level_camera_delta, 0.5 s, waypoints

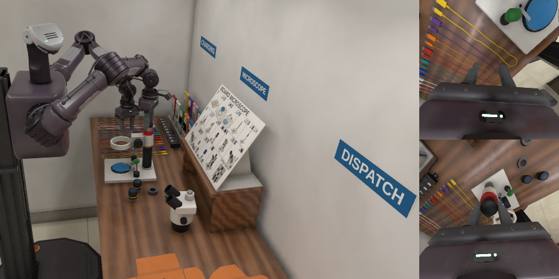R -197 685 1467, 0 100 0, -20 1 -98, 39. L -324 803 1617, 0 100 0, -66 0 -75, 46. Base. Camera 942, 5 45 89, 99 -11 0

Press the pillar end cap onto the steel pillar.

R500501501500500500517 L500500500
